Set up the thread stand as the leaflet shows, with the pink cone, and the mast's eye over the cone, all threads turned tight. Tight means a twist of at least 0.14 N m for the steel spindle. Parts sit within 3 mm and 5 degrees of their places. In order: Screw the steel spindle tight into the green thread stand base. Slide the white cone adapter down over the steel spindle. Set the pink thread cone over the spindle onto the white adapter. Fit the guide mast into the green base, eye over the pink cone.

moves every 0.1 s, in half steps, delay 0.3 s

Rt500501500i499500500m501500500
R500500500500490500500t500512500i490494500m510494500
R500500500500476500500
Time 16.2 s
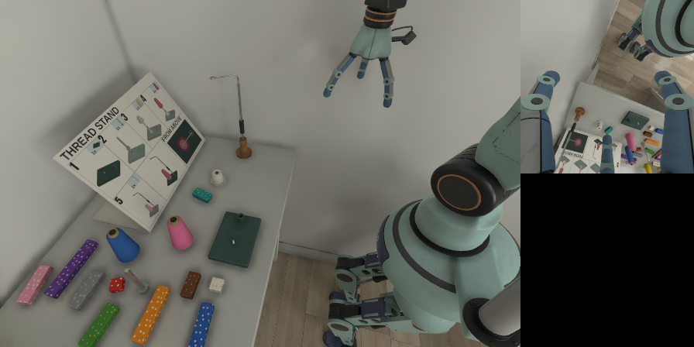C547 R562587404500600501468501405142t500418647i571541647m429541647e605509329

R500500500500476500500t500511499i491495499m509495499
R500500500500488500500t500507499i491495499m509495499
Rt500506500i490495500m510495500
Rt500505500i490494500m510494500
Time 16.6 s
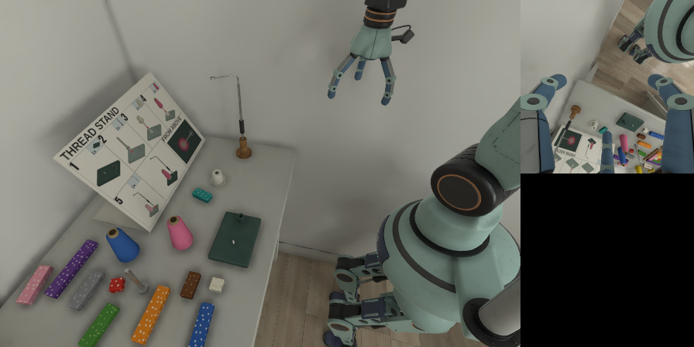C547 R562587404500600501479501402126t500429647i561535647m439535647e605509329

Rt500506500i489494500m511494500
Rt500507500i490494500m510494500
Rt500508500i490494500m510494500 B501501500
Rt500508500i490494500m510494500 B507507500
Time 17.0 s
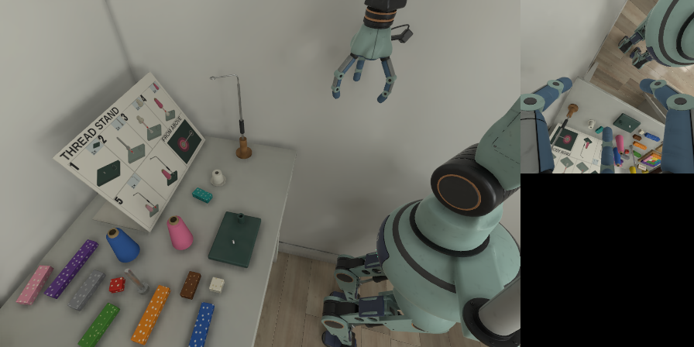C547 R562587404500600501481501402101t500437647i549529647m451529647e605509329

Rt500508500i490494500m510494500 B515516499
Rt500509500i490494500m510494500 B522523499
Rt500510500i490494500m510494500 B525526499
Rt500512500i494497500m506497500 B524526499
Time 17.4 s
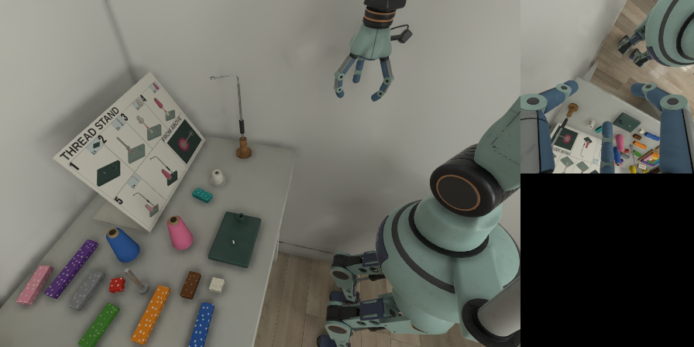C547 R560587403500600501481501402080t500446646i539523647m461523647e604509329

Rt500512500i496497500m504497500 B520521499
Rt500512500i497498500m503498500 B513514500
Rt500501499i496498499m504498499
Rt500510497i483490494m517490494
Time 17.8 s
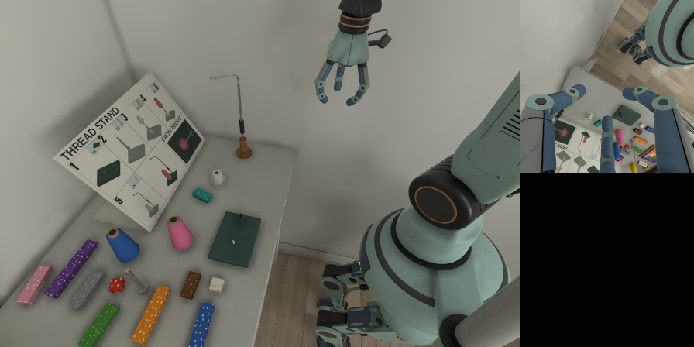C547 R546587395500600501481501402056t500459647i529517647m471517647e591509322

Rt500503500i499499500m501499500
Rt500515496i486492494m514492494
Rt500500502i507504503m493504503
hold
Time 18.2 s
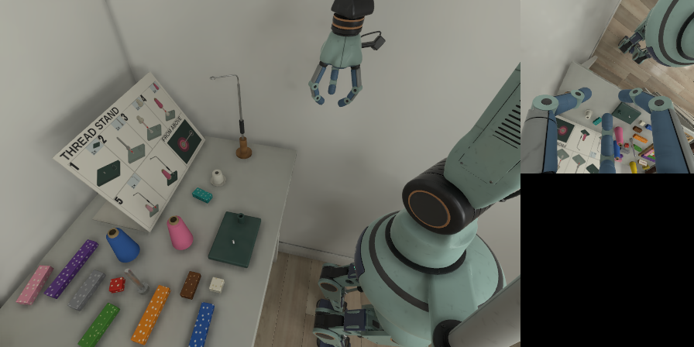C547 R544587394500600501481501402036t500468645i520511644m480511644e587509320

hold
R478508483500498500500
R451518465500496500500
R433524452500494500500i501501500m499501500
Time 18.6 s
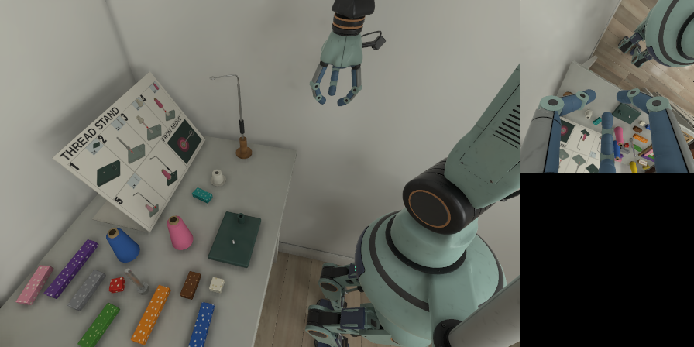C547 R544587394500600501481501402038t500471646i523513646m477513646e587509320

R424528446500492500500
R419530442500492500500
R419530442497492501500
R419528442497492501500
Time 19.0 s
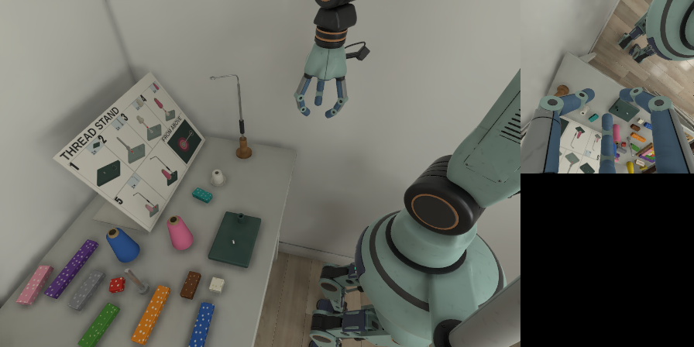C547 R530592385501600502485502401043t500470647i526515647m474515647e589508323

R418530440499492502500
R418532440499494502500
R420532440499494502500
R420530440497492501500
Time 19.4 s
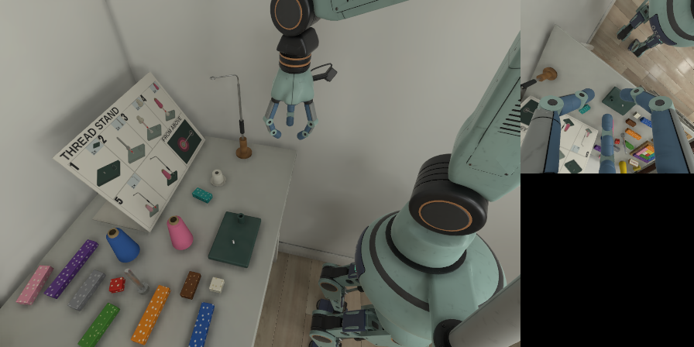C547 R514597373501600501491501400044t500470647i526515647m474515647e586508329

R418530440497492501500
R418532440499492502500
R419530442499492502500
R420530440499492502500
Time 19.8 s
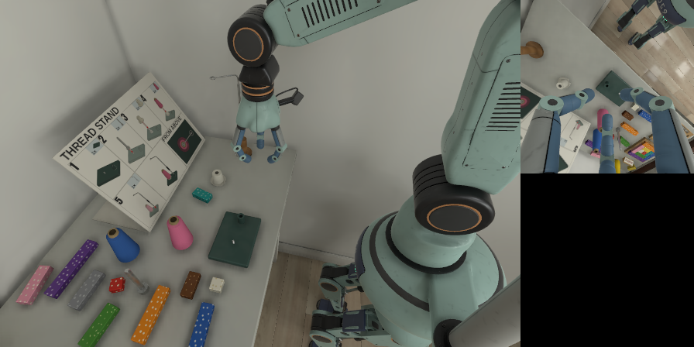C547 R497604360501600501496501400044t500470647i526515647m474515647e575509335

R418532440497492501500
R420530440497492501500
R420530440499494502500
R420530439499494502500
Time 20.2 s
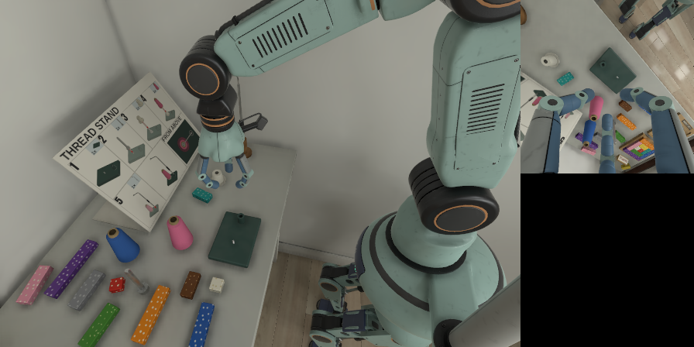C547 R479611347501600501502501400044t500470647i526515647m474515647e560514336

R420532439499492502500
R420532440499492502500
R420532440499492502500
R420534440499492502500
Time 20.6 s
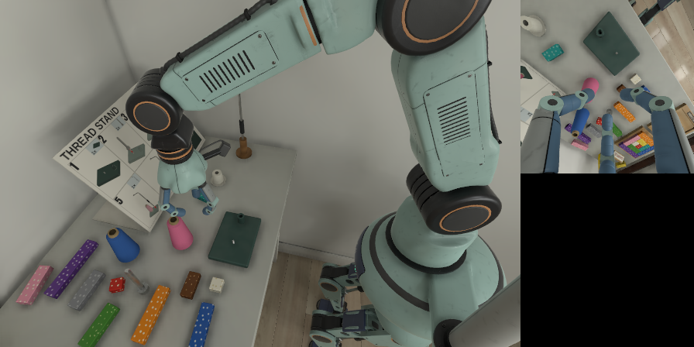C547 R461617333501600501507501400044t500470647i526515647m474515647e544521334

R420534440497492501500
R420534440497492501500
R425534444499494502500
R436530453499494502500
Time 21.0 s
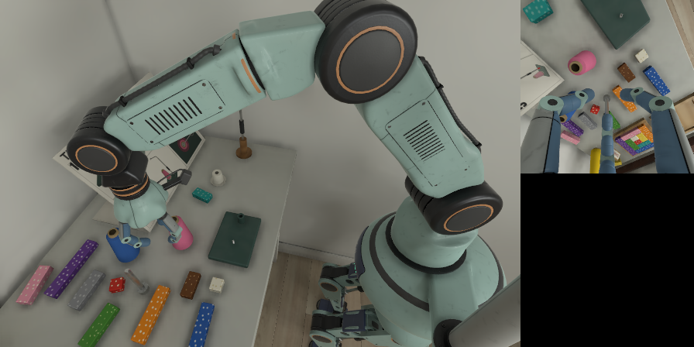C547 R444624320501600501514501401044t500470647i526515647m474515647e528533329

R453522466499496502500
R475512482499498502500
hold
hold
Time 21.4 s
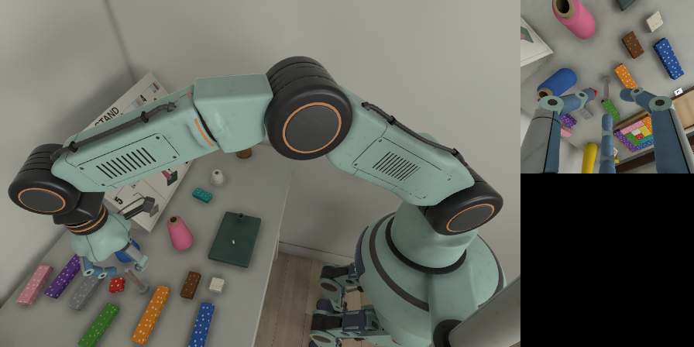C547 R429631309501600500518500402044t500470647i526515647m474515647e514549322

hold
R501524503t500506500i495497500m504497500
R504548506
R502564505t500506500m505497500
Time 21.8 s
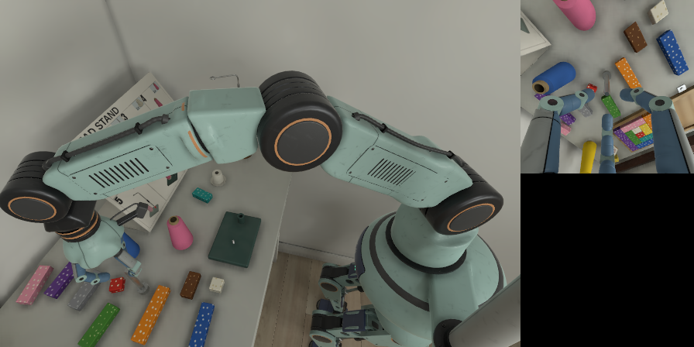C547 R427632308500600500519500402044t500470647i526515647m474515647e511553321

R501568503t500506500i495497500m505498500
R500562500t500506500i495497500m505498500
R500548500t500506500m505497500
R500528500t500506500i495497500m505497500
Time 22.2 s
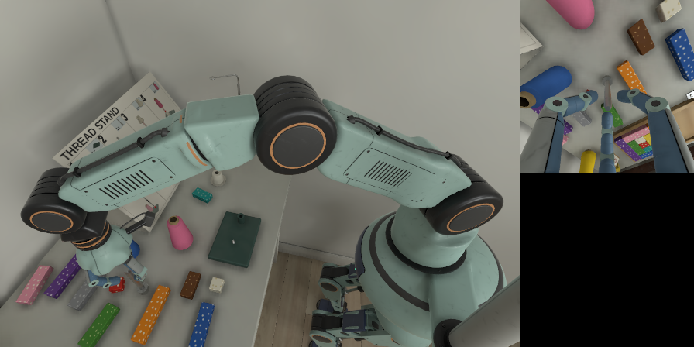C547 R427643308500600500519500402033t500476647i521512647m478512647e510555321

Rt500506500i495497500m505497500
Rt500506500i495497500m505497500
Rt500506500i495497500m505497500
Rt500506500i495497500m505497500
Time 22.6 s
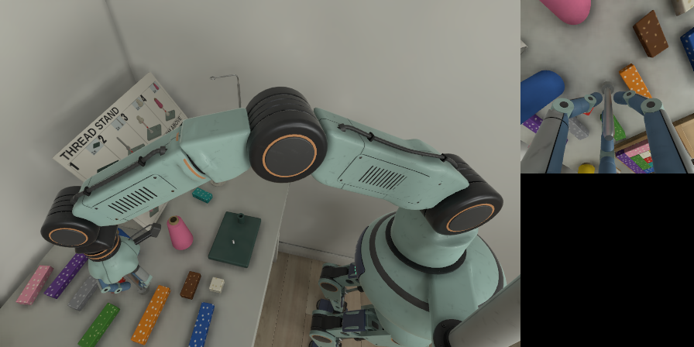C547 R427652309500600500519500402018t500485647i515509647m485509647e508559321

Rt500501500i495497500m505497500
Rt500503499i497498499m502499499
Rt500508495i490494494m510494494
Rt500515491i483490488m517491488
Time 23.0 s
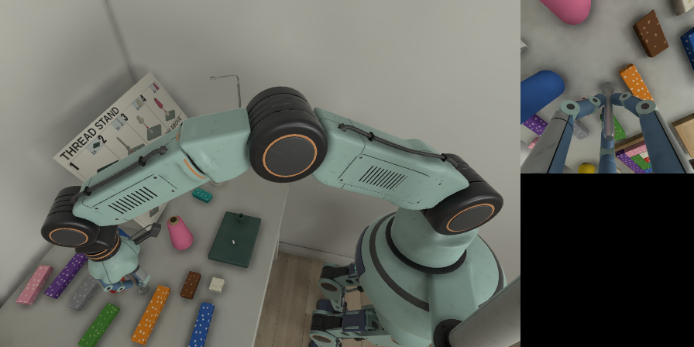C547 R427651308500600500519500402009t500489648i512507648m489507648e508559321

Rt500518489i479488484m521488485
Rt500517491i479488486
Rt500516491
R500494500i480488486
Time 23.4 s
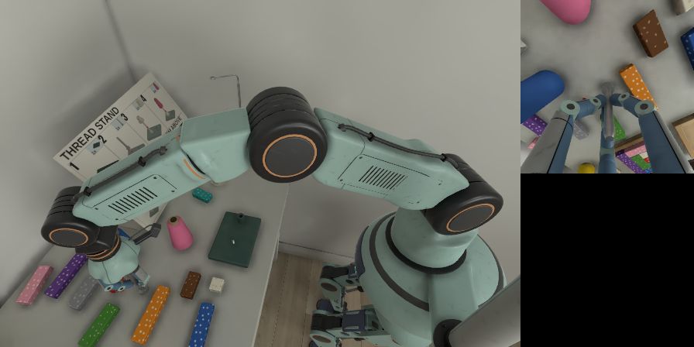C547 R427652308500600500519500402006t500491646i511506647m490506647e508559321

R500470500
R502444501500498500500t500511494i485491490m514492491
R514434507500486500500
R527438514500474500500t500512494i484491490m515492491
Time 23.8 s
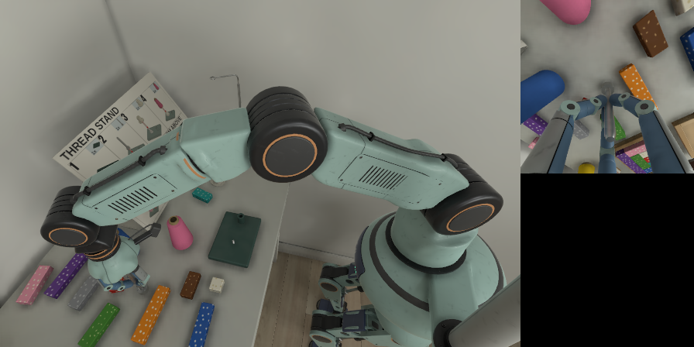C547 R427651308500600500519500402006t500491646i510506647m490506646e508559321

R541450522500468500500t500513493i482490489m517490489
R552462526500466500500t500515492i480489487m519489487
R557474530501464498500t500516491i479488486m520489486
R560482533501464498500
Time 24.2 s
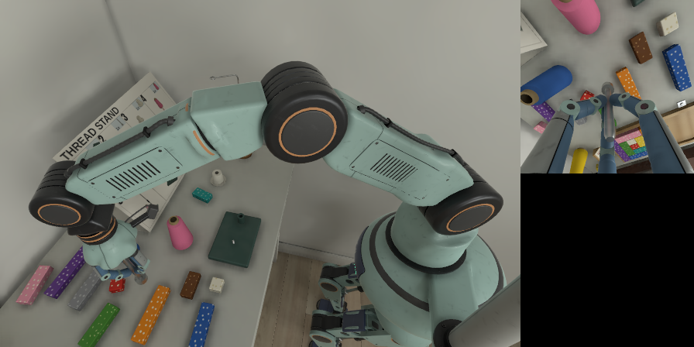C547 R431637311500600500532500405006t500491646i511506647m490506647e513551322

R560490533500464500500
R562492534500464500500
R562496534501464498500
R560500533501466498500
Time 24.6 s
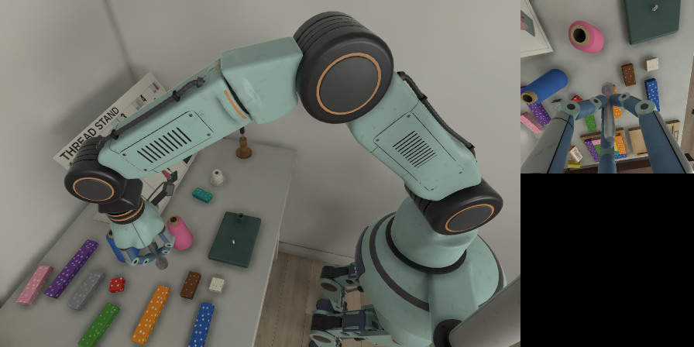C547 R444632317500600500556500417006t500491646i510506647m490506646e522538326

R560504533501466498500
R562508534498464499500
R562514534498464499500
R558516532501464498500
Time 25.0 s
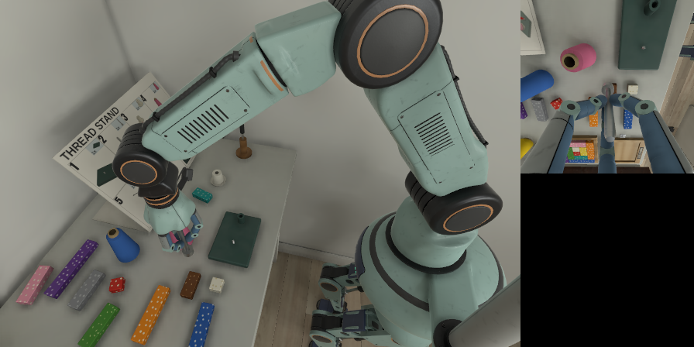C547 R457632324500600500576501435006t500491646i510506647m490506646e532528330

R557520532501464498500
R553524530500466500500
R549524529500470500500
R541520522500474500500
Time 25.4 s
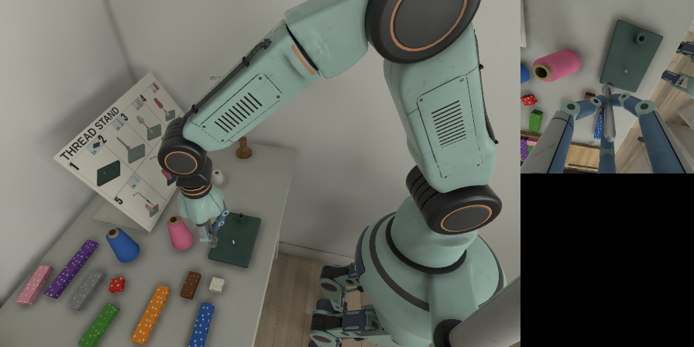C547 R471635332500600500591500458006t500491646i510506647m490506646e541523333

R523512513
R505502504501496498500
hold
hold
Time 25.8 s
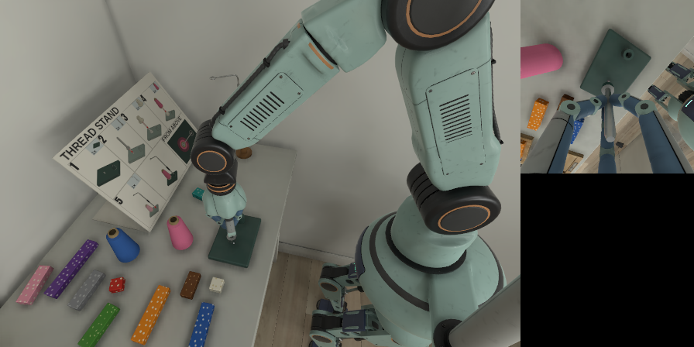C547 R481640337500600500598500479006t500491646i510506647m490506646e545520335

R498508499
R497514501503500499500
R497514503
R497510501
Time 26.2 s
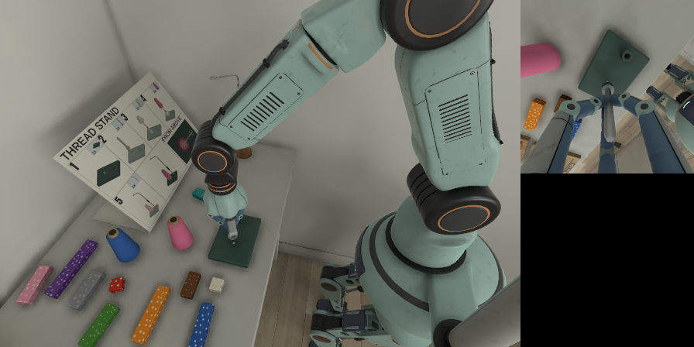C547 R480641337501600500598499479006t500491646i510506647m490506646e545520335

R500508500
R500510500
R500514500
R500516500
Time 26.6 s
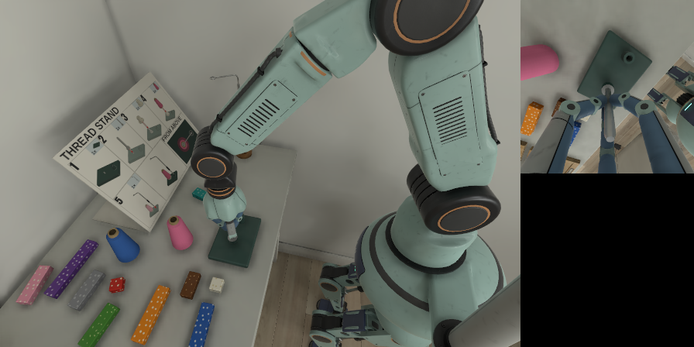C547 R480644338501600501598499479006t500491646i510506647m490506646e543521335

hold
R500504500
hold
hold
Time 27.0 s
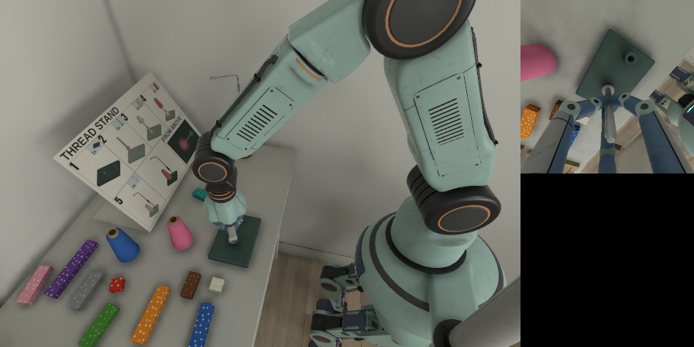C547 R480646337501600501598499479006t500492646i510506647m490506646e541522335

R502504501499500502500
R504504500497508501500
R504504500497546501500
R504504500500588500500
R504504500501608498500
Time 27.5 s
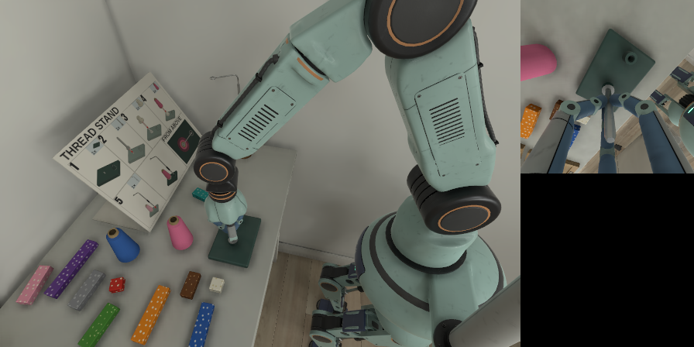C547 R480646337500600501598500479006t500491646i510506647m490506646e541522335

R504504500501612498500
R503504499500610500500i478490485m519490487
R503504499500610500500
R503504497501612498500
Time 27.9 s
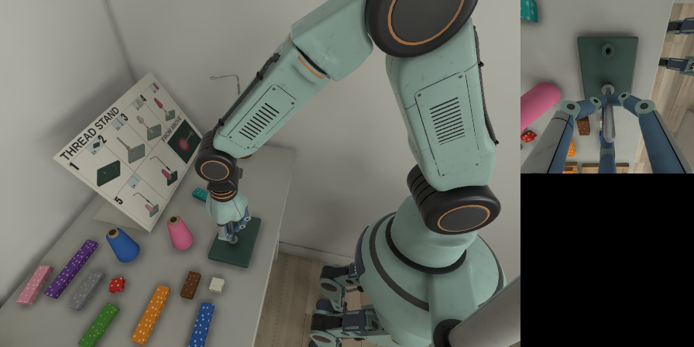C547 R480646338500600500565500424006t500491646i511505647m490506646e542522336

R501504496501612498500
R501504496501614498500
R501504498500612500500
R499504497500612500500
